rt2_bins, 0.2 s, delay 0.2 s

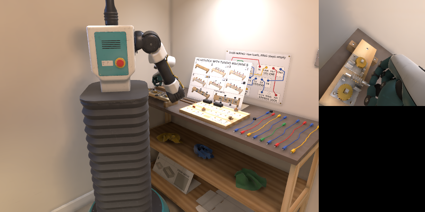R 438 -247 87, -2 3 -100, 82 58 0, 0, tips 18 38 105, 20 53 108, 7 45 63, -10 43 56, -22 42 51. Base. Camera -1119 -124 510, 93 -8 -35, -9 -100 -2

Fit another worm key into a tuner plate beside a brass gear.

0 128 128 128 128 128 128 255 128 128 128 128 128 128 128 128 128 128 128 128 128 128 128 128 128 128
